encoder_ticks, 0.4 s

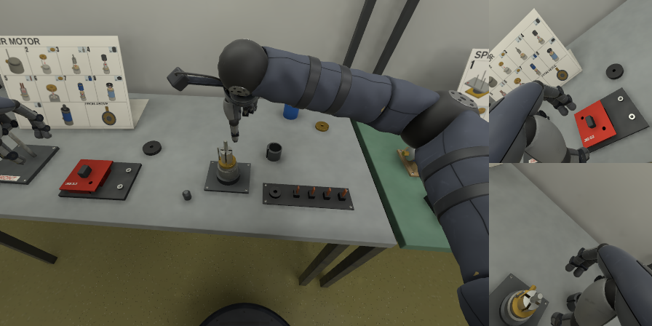R joints 88 17 -77 104 53 -97 79, 532 24 189, 1 1 -100, 100 3 1, 62, tips 15 9 124, 24 85 125, 6 86 125, -10 40 62, -22 39 56. L joints 77 97 -59 120 85 -71 26, 435 433 222, 0 -1 -100, -100 0 0, 56, tips 15 -11 124, 24 -82 126, 7 -82 125, -10 -41 66, -21 -39 59. Torso joints 672. Base. Head 0 50. Camera 127 3 529, 64 0 -76, 0 -100 0
3046,2237,1175,3230,2655,949,2945,62,15,9,124,24,85,125,6,86,125,-10,40,62,-22,39,56,2923,3151,1373,3413,3016,1245,2342,56,15,-11,124,24,-82,126,7,-82,125,-10,-41,66,-21,-39,59,672,0,0,2048,2045,2616

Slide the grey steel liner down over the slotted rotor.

3009,2427,1210,3193,2745,1165,2573,64,15,7,124,24,86,125,6,86,125,-10,40,64,-21,39,58,2925,3150,1375,3411,3019,1241,2340,56,15,-11,124,24,-82,126,7,-82,125,-10,-41,66,-21,-39,59,669,0,0,2048,2046,2616
